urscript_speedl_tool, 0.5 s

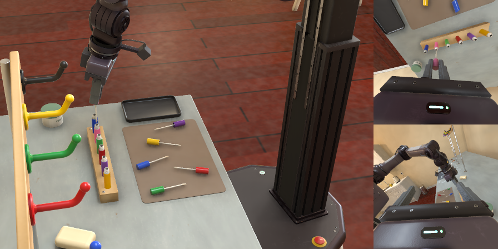R -202 588 1483, 35 7 -93, -87 39 -30, 110. L -188 786 1206, -21 98 3, -13 0 -99, 14. Camera 1724, 2 58 81, 100 -3 0

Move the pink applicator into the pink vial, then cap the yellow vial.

speedl(in_tool([0.000, 0.000, 0.000, 0.00, 0.00, 0.00]), a=5) # right
rq_move(0) # right
speedl(in_tool([0.004, 0.000, 0.021, 0.00, 0.00, 0.00]), a=5) # left
rq_move(255) # left
